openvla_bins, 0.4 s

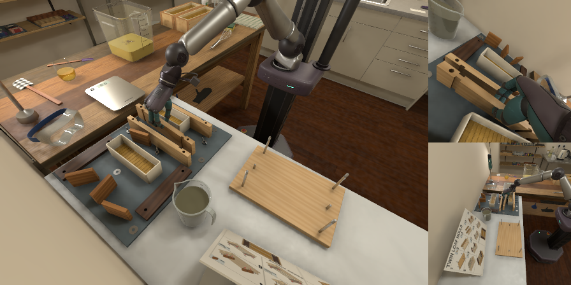R -188 -75 762, -5 65 76, -60 58 -54, 13, tips 16 33 124, 23 62 125, 6 61 125, -10 40 58, -21 40 54. Base. Camera 625, 5 -65 -76

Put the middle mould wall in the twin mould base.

128 127 127 128 128 128 0 128 128 128 128 128 128 128 128 128 127 129 128 128 129 127 128 128 128
